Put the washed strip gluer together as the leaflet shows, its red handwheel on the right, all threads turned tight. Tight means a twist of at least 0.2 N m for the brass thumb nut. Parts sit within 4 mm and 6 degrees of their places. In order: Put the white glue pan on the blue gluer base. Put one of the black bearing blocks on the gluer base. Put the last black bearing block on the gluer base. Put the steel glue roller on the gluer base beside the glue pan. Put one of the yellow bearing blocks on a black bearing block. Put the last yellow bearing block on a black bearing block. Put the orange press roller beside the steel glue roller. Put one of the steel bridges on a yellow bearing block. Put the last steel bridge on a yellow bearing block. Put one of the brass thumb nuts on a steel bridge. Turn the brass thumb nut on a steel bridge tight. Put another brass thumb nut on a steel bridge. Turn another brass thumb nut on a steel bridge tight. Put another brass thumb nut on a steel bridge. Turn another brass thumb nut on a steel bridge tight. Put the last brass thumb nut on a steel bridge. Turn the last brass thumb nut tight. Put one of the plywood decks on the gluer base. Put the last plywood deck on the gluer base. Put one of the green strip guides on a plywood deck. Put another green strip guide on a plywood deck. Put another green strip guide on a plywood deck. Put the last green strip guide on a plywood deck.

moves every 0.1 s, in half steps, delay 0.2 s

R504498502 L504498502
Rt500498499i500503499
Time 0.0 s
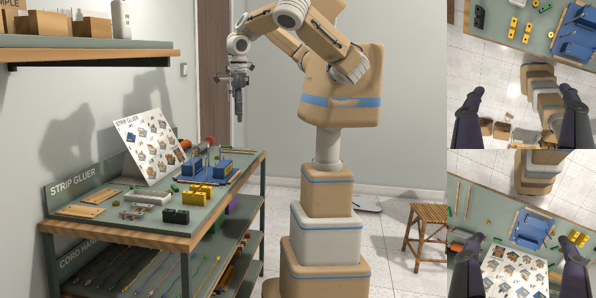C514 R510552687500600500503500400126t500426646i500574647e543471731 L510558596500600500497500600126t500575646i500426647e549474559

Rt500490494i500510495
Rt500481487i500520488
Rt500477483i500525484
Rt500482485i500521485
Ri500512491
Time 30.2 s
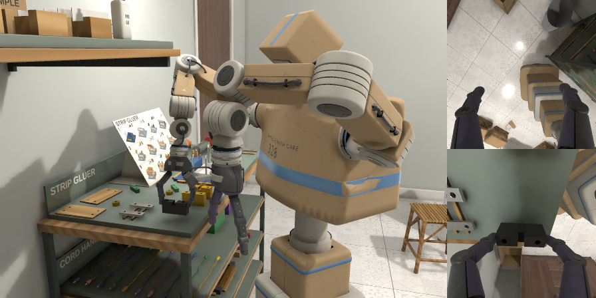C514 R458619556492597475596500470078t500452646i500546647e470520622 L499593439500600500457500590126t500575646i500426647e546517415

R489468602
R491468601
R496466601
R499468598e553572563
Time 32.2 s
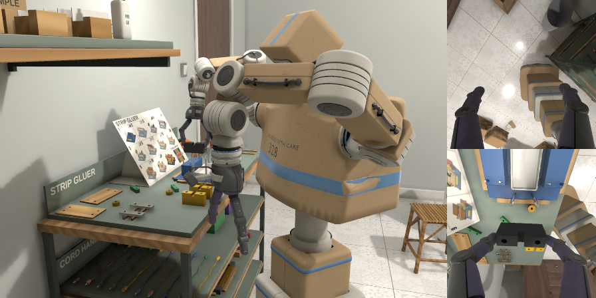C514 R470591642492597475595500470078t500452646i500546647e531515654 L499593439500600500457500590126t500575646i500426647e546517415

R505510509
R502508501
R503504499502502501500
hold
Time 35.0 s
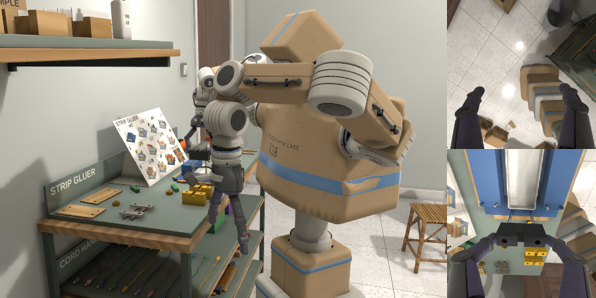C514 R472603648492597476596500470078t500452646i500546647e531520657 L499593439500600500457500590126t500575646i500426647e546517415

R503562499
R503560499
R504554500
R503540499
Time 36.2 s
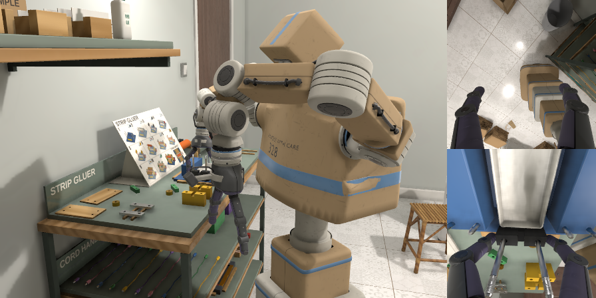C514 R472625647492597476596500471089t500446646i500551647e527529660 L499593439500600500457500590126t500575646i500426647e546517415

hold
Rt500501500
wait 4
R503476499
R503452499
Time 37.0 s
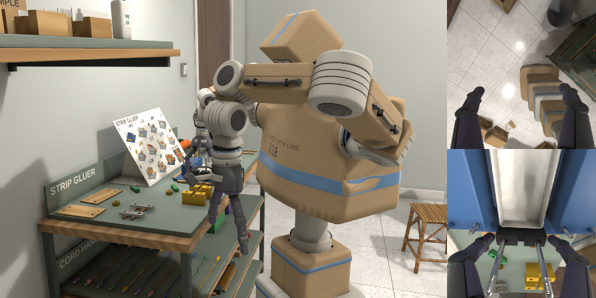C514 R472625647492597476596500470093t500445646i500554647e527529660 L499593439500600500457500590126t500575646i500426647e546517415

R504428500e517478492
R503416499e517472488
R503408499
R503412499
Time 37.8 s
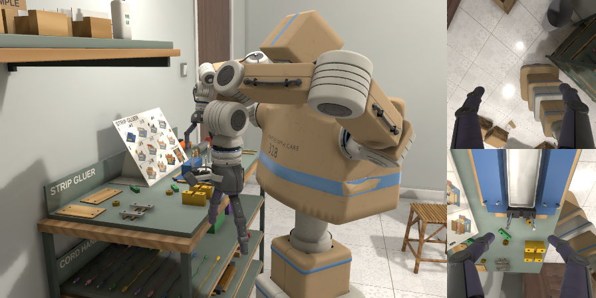C514 R473596647492597476596500470093t500445646i500554647e532516655 L499593439500600500457500590126t500575646i500426647e546517416

R502496501
hold
hold
B498499501
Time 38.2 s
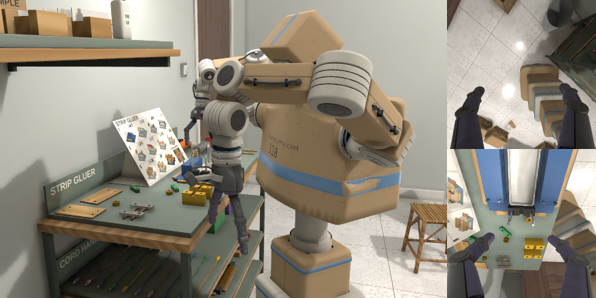C514 R473595648492597476596500471093t500445646i500554647e532516654 L499593439500600500457500590126t500575646i500426647e546517416

B493496504
B488493507
B483490510
B478487512
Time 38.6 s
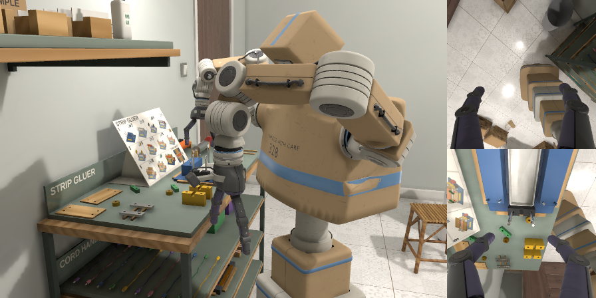C514 R473595649493597476596500472093t500445646i500554647e533516656 L501593441500600500456500590126t500575646i500426647e549517418

B473484515
B468481518
B465479520
B461477522
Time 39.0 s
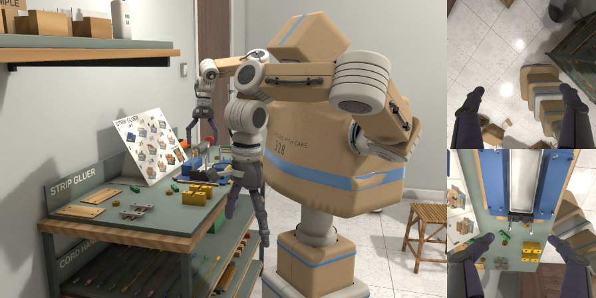C514 R475595656494597476597500476093t500445646i500554647e534516665 L512593449500600500452500588126t500575646i500426647e561517428

B457474524
B453471527
R504498502 B450469528
B447468530
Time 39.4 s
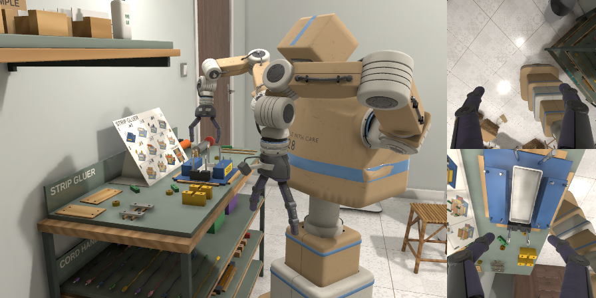C514 R478594666496597475598500483093t500445646i500554647e536516680 L530593463500600500446500584126t500575646i500426647e579517445

B444466532
B444465532
B442464533
B439463535
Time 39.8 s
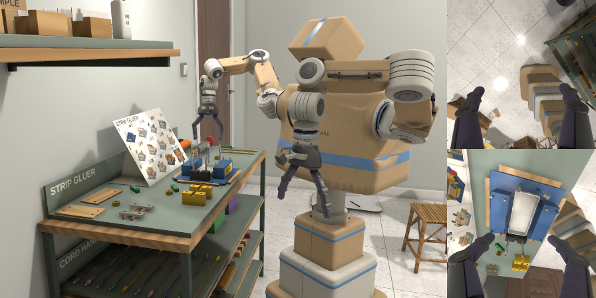C514 R480595681498597475600500491093t500445646i500554647e537516700 L550593483500600500439500579126t500575646i500426647e601517470

B440463534
B438462535
B438461535
B438462535
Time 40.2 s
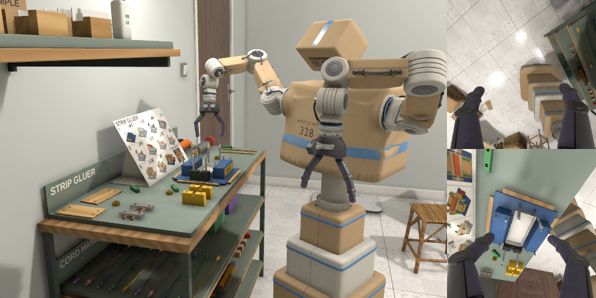C514 R481595697500597475600500502093t500445646i500554647e536516721 L571593507500600500431500573126t500575646i500426647e623517499

B439462535
B442464533
B443464533
B445466531
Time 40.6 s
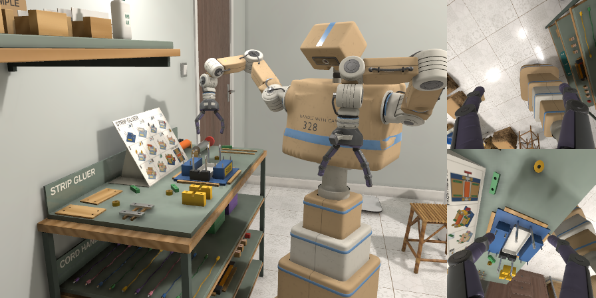C514 R481595713503597475599500512093t500445646i500554647e532516743 L589593533500600500424500565126t500575646i500426647e642517531

B448468530
B449469529
B453472527
B456474525
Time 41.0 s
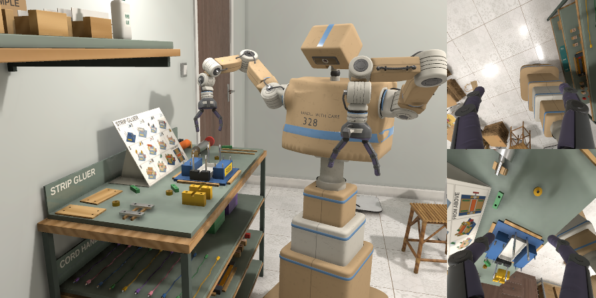C514 R479595727505597475598500521093t500445646i500554647e527516762 L603593558500600500419500558126t500575646i500426647e655517560

B460475523
B464478520
B468481518
B473484515
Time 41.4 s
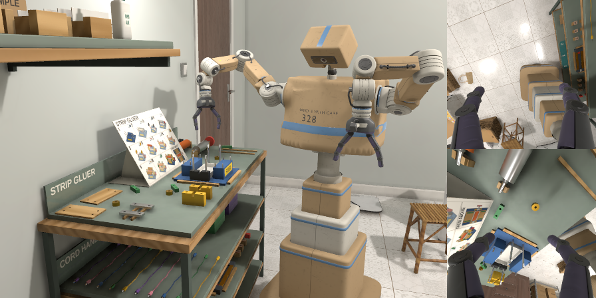C514 R476595738507597476596500527093t500445646i500554647e523516775 L612593577500600500415500553126t500575646i500426647e664517583

B477486513
B483490510
B488493507
B493496504
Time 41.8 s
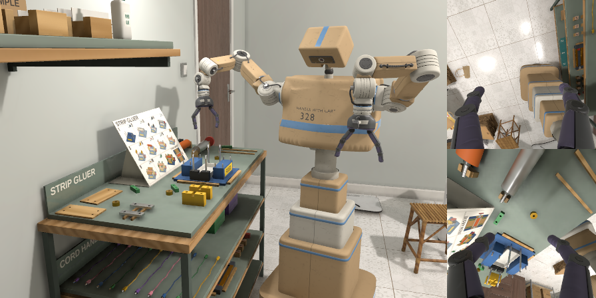C514 R475595744508597476595500531093t500445646i500554647e520516783 L616593589500600500413500549126t500575646i500426647e668517596

hold
hold
hold
hold
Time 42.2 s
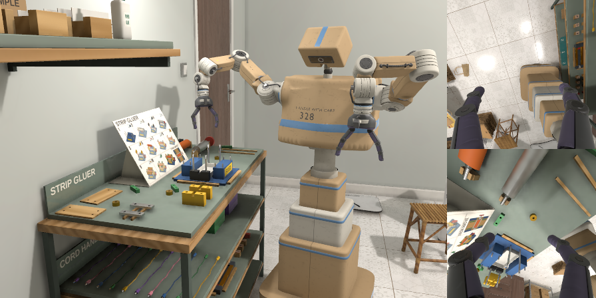C514 R474595745508597476595500532093t500445646i500554647e519516785 L617593590500600500413500549126t500575646i500426647e669517599

hold
R488502521504492502500
R473506540509482504500i500501500
R459512561515472507500
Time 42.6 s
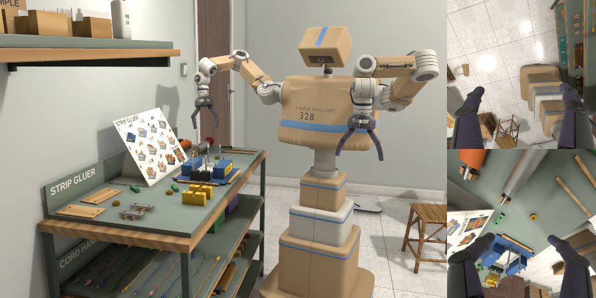C514 R473595746508597477594500534093t500445646i500554647e519515784 L617593591500600500413500549126t500575646i500426647e669517599

R451514574516466509500
R445516583517464512500
R443516582518464513500t500499500
R444516585518464515500
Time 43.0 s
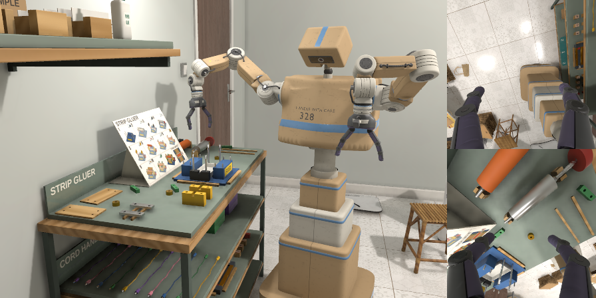C514 R463598761507599489584500554094t500445646i500555647e513513777 L617593590500600500413500549126t500575646i500426647e669517599

R444516585517464516500
R444516585515464516500
R444516585514462517500i500501500
R445516583513462519500
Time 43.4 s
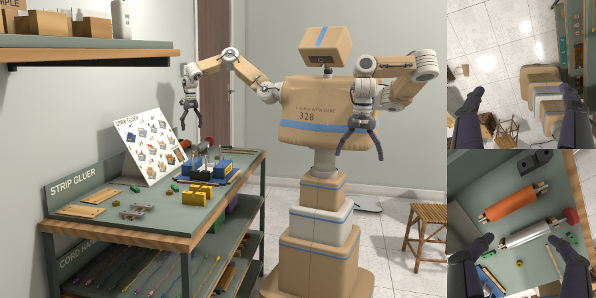C514 R451603779499600501567500574095t500444646i500555647e506514773 L617593590500600500413500549126t500575646i500426647e669517599

R443516586512462521500
R445516583511464520500
R448516577509466519500t500499500i500501500
R458512564508472517500
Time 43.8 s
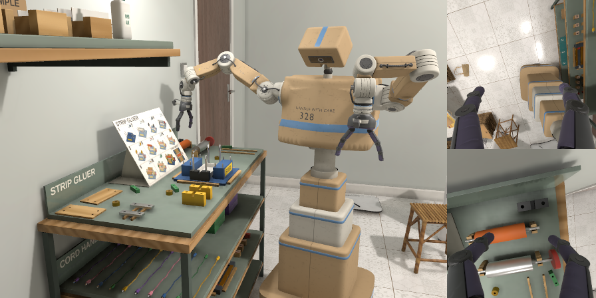C514 R439607797485599507545500589095t500444646i500556647e503520774 L617593590500600500413500549126t500575646i500426647e669517599

R470508548505480513500
R485506524503490508500
R496508509500496504500
R501506503
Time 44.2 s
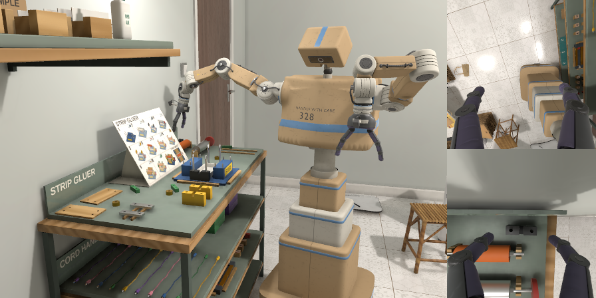C514 R432609807476597508531500595097t500443646i500556647e501526775 L617593590500600500413500549126t500575646i500426647e669517599

R502504501
hold
hold
R504496500
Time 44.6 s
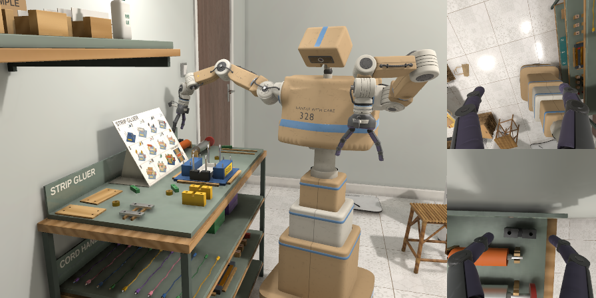C514 R432611807475597508531500595097t500443646i500556647e501527776 L617593590500600500413500549126t500575646i500426647e669517599

R504496500
hold
R503500499
R505516498
R508536497502502501500
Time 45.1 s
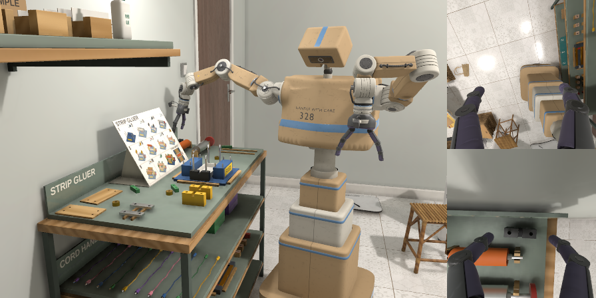C514 R432611807475597508531500595097t500443646i500556647e501527776 L617593590500600500413500549126t500575646i500426647e669517599

R508550497
R505552498
R504544500
R503536499
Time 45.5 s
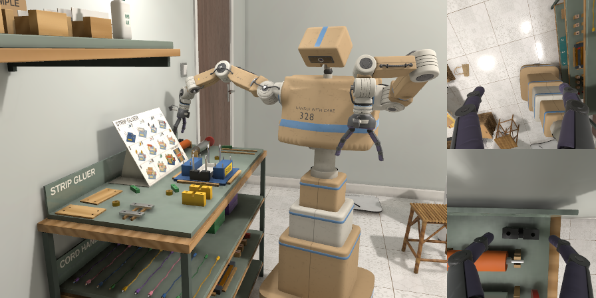C514 R433621807475597508532500595097t500443646i500556647e500532778 L617593590500600500413500549126t500575646i500426647e669517599

R504526500
R503520499
R504510502
hold
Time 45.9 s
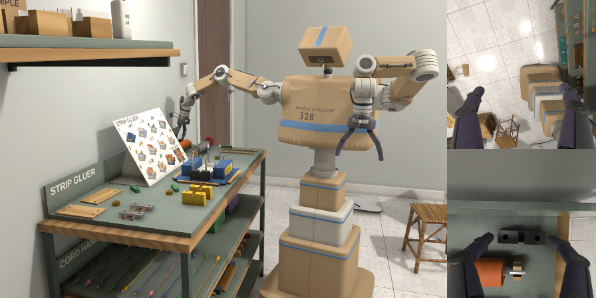C514 R433627806475597508532500595097t500443646i500556647e499535778 L617593590500600500413500549126t500575646i500426647e669517599

hold
Rt500507500i500495500
Rt500513500i500489500
Ri500489500
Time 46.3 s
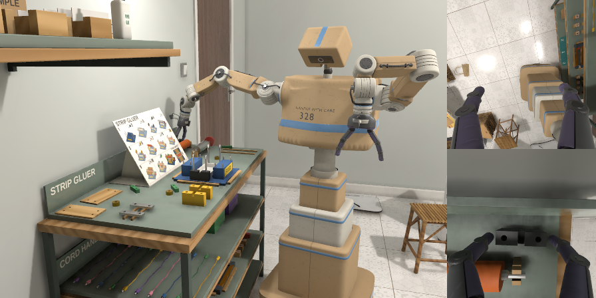C514 R433628806475596509532500595092t500446646i500554647e499536778 L617593590500600500413500549126t500575646i500426647e669517599

Ri500489500
Rt500497500i500494500
Rt500507500i500481499
Rt500517499i500469496
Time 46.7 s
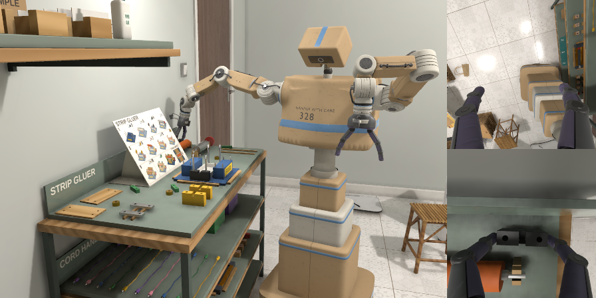C514 R433628806475596509532500595081t500452646i500549647e499536778 L617593590500600500413500549126t500575646i500426647e669517599

Rt500522498i500469495
Rt500528496i500466493
Ri500466493
Ri500465493
Rt500526497
hold
R502492501
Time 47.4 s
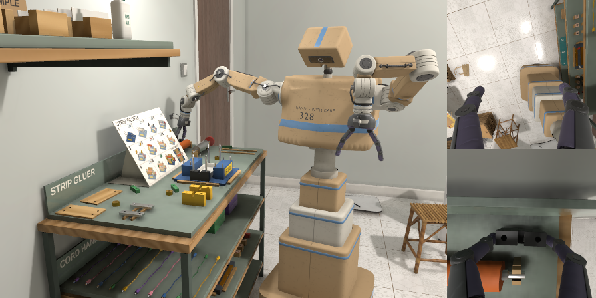C514 R433628806475596508532500595078t500452646i500546647e499536778 L617593590500600500413500549126t500575646i500426647e669517599

R502468501
R505438498500502500500
R512414483500506500500e519448497
R521408463500514500500
R532426438500524500500
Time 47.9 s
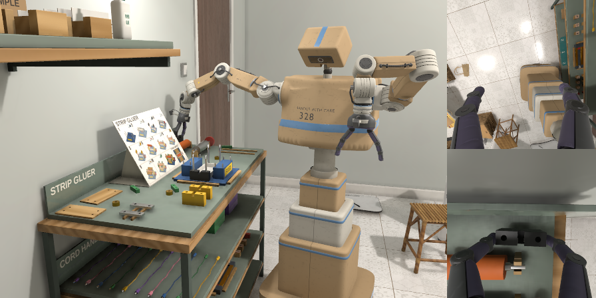C514 R433618805475596509534500594078t500452646i500546647e502529778 L617593590500600500413500549126t500575646i500426647e669517599

R545450415498534499500
R550468404498538499500
R551476402500538500500
R552480399500540500500
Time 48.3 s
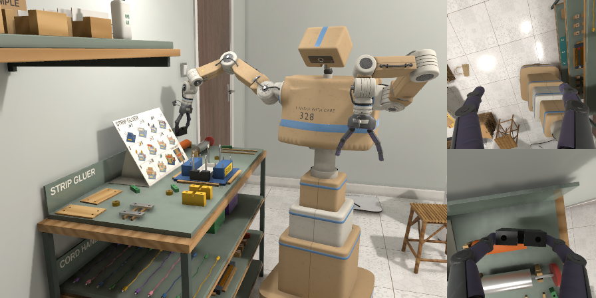C514 R441606789477596514553500585078t500452646i500546647e509516777 L617593590500600500413500549126t500575646i500426647e669517599

R552482400498540499500
R552482399498540499500
R553482397498540499500
R553482397499540497500
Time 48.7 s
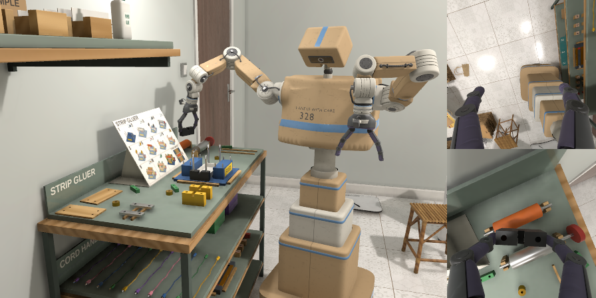C514 R451603768482596520574500567078t500452646i500546647e509512773 L617593590500600500413500549126t500575646i500426647e669517599

R552482400499540497500e472484446
R552480399498542499500e475478434
R552480399498542499500e482470424
R552482399496540498500e483474422
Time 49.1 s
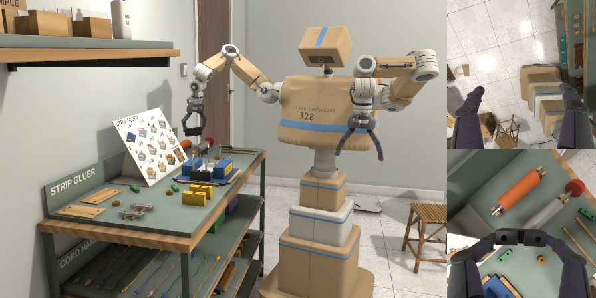C514 R461599747488596525590500543078t500452646i500546647e504508763 L617593590500600500413500549126t500575646i500426647e669517599

R552482399496540498500e482482424
R552482399498540499500e484488425
R552482399498542499500e487490422
R552482399496542498500e492494422
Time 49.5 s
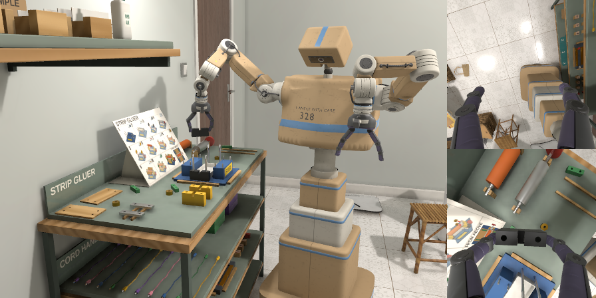C514 R471596725495596527599501516078t500452646i500546647e501503747 L617593590500600500413500549126t500575646i500426647e669517599

R552480400496540498500e493498424
R552480400496540498500
R550484404498538499500
R541498424499532497500
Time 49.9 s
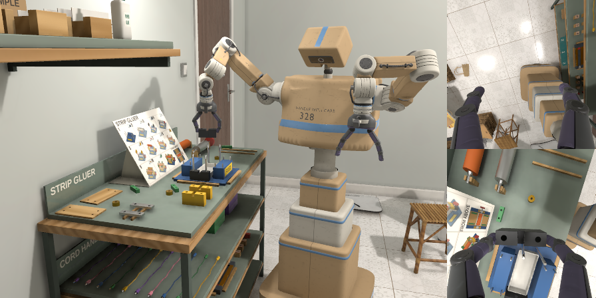C514 R481592704502596527599501487078t500452646i500546647e500501732 L617593590500600500413500549126t500575646i500426647e669517599

R528512449497522497500
R514516473496512498500
R506510492
R502504501
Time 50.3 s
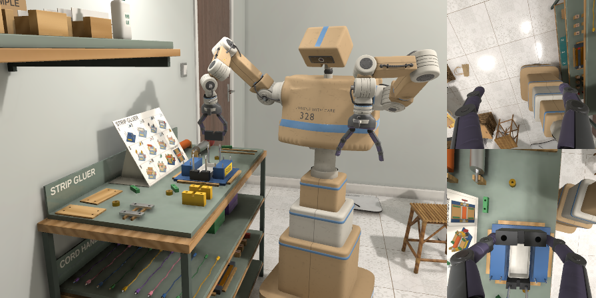C514 R486594692508596526596500471078t500452646i500546647e499503723 L617593590500600500413500549126t500575646i500426647e669517599

R502502501
R502500501
hold
hold
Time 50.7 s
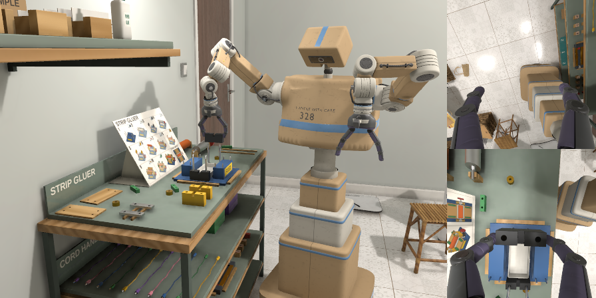C514 R486595692508596525596500471078t500452646i500546647e499504723 L617593590500600500413500549126t500575646i500426647e669517599

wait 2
R502504501
R500510500
R500514500
R502514501
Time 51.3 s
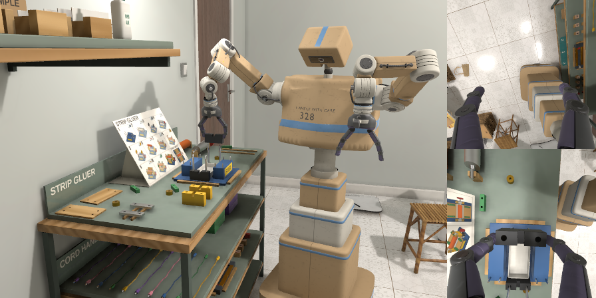C514 R486597692508597525596500471078t500452646i500546647e498504722 L617593590500600500413500549126t500575646i500426647e669517599

R504516502
R504516502e487518494
R504516502e483522494
R502514501e485520495
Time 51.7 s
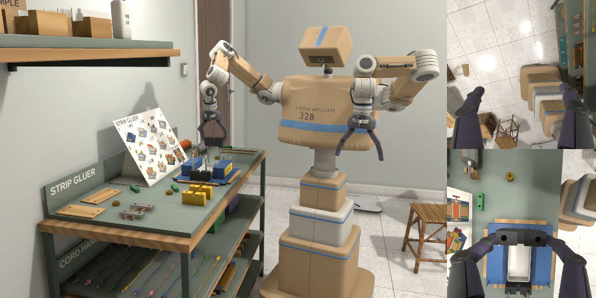C514 R486601692508597525596500471078t500452646i500546647e496507722 L617593590500600500413500549126t500575646i500426647e669517599

R502508501
hold
R504496502
hold
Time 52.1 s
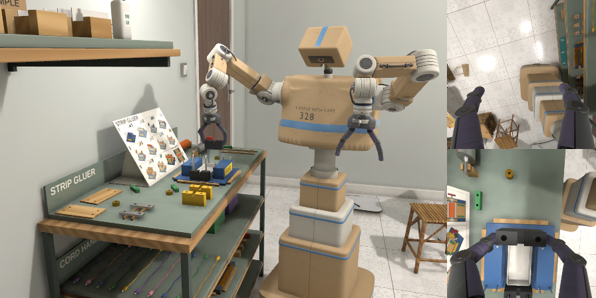C514 R486603692508597525596500471078t500452646i500546647e494509722 L617593590500600500413500549126t500575646i500426647e669517599

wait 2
R504518502
R504542502
R502558501
R502560501
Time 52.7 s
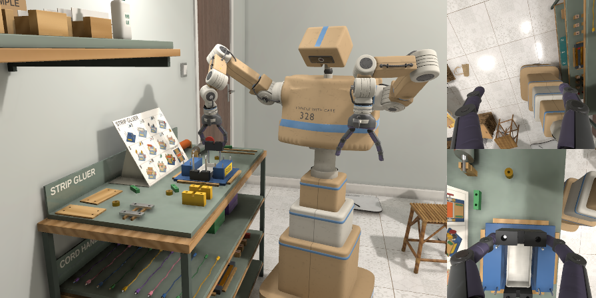C514 R486608692508596525596500471078t500452646i500546647e493512721 L617593590500600500413500549126t500575646i500426647e669517599

R502562501
R504556502
R504542502499502502500
R504524502t500519499i500473496
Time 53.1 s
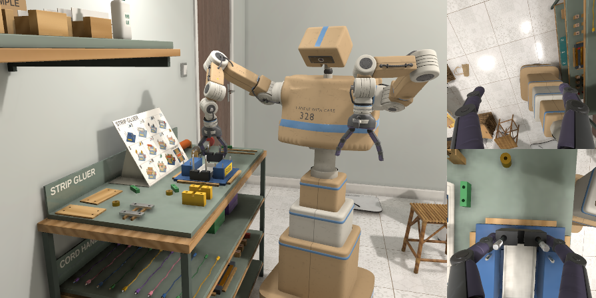C514 R486621692508596525596500471078t500452646i500546647e489519717 L617593590500600500413500549126t500575646i500426647e669517599

R502510501t500506500i500491500
Rt500499500i500501500
Rt500497500i500503500
Rt500495500i500505500
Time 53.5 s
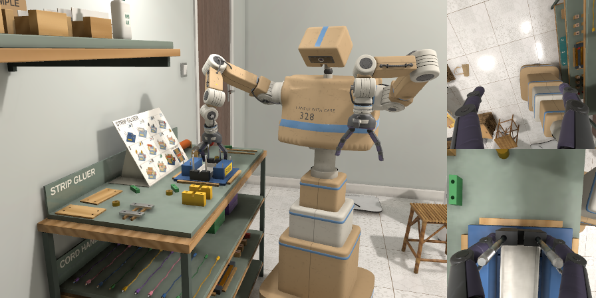C514 R486625692508596525595500470080t500450646i500547647e488521716 L617593590500600500413500549126t500575646i500426647e669517599

Rt500494500i500507500
hold
Rt500498500
hold
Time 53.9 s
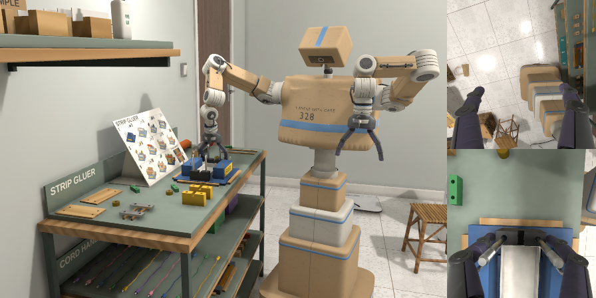C514 R486625692508597525595500470092t500444646i500553647e488521716 L617593590500600500413500549126t500575646i500426647e669517599

Rt500501500
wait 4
R504470502
R504438502
R504410502
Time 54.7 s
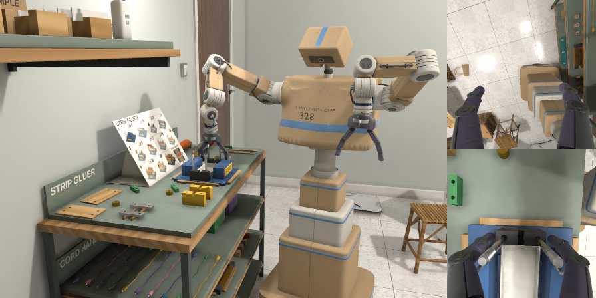C514 R486623692507597525595500470093t500445646i500555647e489520717 L617593590500600500413500549126t500575646i500426647e669517599

R501396507500502500500t500498500i500502500
R495410526499514502500
R489432550497526501500t500495500i500505500
R482466569496538500500e501496580
